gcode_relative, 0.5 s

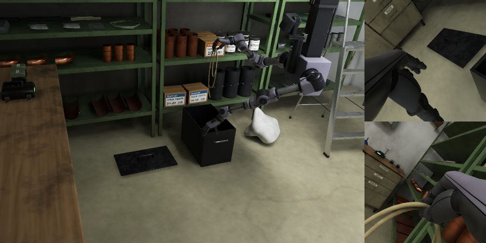R 569 -440 976, 64 0 -77, 77 0 64, 0, tips 15 43 124, 21 50 126, 5 45 124, -11 47 122, -28 48 110. L 619 -70 415, 0 0 -100, -100 0 0, 96, tips 15 12 123, 26 -105 124, 5 -106 125, -16 -106 122, -40 -102 103. Base. Camera 1146 1973 1687, -13 -86 -49, -99 11 6

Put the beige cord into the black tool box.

T1 G91 G1 X0.2 Y0.1 Z-6.2
T2 G91 G1 X0.3 Y-0.2 Z-6.1
